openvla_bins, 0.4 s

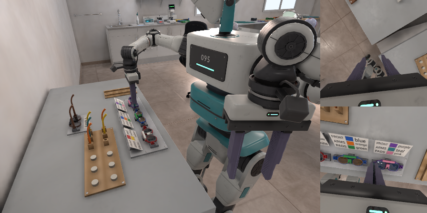R -141 -30 1037, 4 88 48, -33 -44 84, 5. L 184 134 396, 3 88 48, -100 0 6, 60. Base. Camera 534, -3 -88 -48

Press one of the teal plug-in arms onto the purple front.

128 137 133 128 128 128 0 128 128 128 128 128 128 119 128 128 128
